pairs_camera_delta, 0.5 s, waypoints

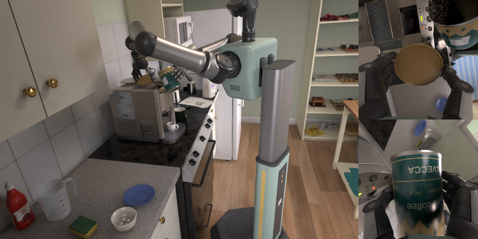R -50 -234 1481, -51 66 -54, 49 -29 -82, 92, tips 0 -56 145, 23 53 147, 0 54 146, -23 52 147. L -196 -237 1429, 20 69 69, 84 24 -48, 101, tips 0 60 145, 23 -53 147, 0 -58 147, -23 -55 147. Base. Camera 790, -9 -91 -41

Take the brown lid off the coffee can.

R: position x=+27 y=+18 z=+3 rotation rx=+15.3 ry=-6.7 rz=+11.7 grip=-15 thumb thumb_x=+0 thumb_y=+39 thumb_z=-5 index index_x=+0 index_y=-22 index_z=-1 middle middle_x=+0 middle_y=-22 middle_z=-1 ring ring_x=+0 ring_y=-23 ring_z=-1 | L: position x=+42 y=-1 z=+14 rotation rx=+3.5 ry=+26.2 rz=+25.9 grip=-15 thumb thumb_x=+0 thumb_y=-36 thumb_z=-1 index index_x=+0 index_y=+15 index_z=+0 middle middle_x=+0 middle_y=+24 middle_z=+0 ring ring_x=+0 ring_y=+18 ring_z=+0 | base forward=+0 left=+0 turn_left=+0.0
